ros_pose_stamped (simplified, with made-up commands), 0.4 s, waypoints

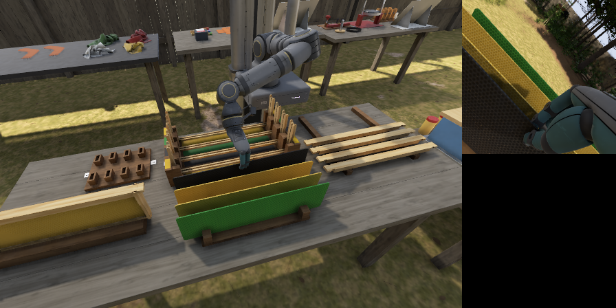R 539 -250 140, 12 0 -99, 99 0 12, 0, tips 13 34 105, 17 45 105, 3 44 106. Base. Camera 971 -385 613, -71 16 -69, 25 97 -3
pose: {position: {x: 0.5394, y: -0.2505, z: 0.1397}, orientation: {x: 0.707, y: 0.704, z: 0.043, w: 0.042}}
gripper: {position: 0.0000}
thumb: {thumb_x: 0.0130, thumb_y: 0.0341, thumb_z: 0.1046}
index: {index_x: 0.0171, index_y: 0.0447, index_z: 0.1048}
middle: {middle_x: 0.0030, middle_y: 0.0444, middle_z: 0.1062}
base: {forward: 0.0000, left: 0.0000, turn_left: 0.000}

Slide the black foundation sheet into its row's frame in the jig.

pose: {position: {x: 0.5291, y: -0.2509, z: 0.2363}, orientation: {x: 0.707, y: 0.704, z: 0.043, w: 0.042}}
thumb: {thumb_x: 0.0148, thumb_y: 0.0457, thumb_z: 0.1005}
index: {index_x: 0.0169, index_y: 0.0389, index_z: 0.1027}
middle: {middle_x: 0.0041, middle_y: 0.0376, middle_z: 0.1030}
base: {forward: 0.0000, left: -0.0001, turn_left: 0.000}
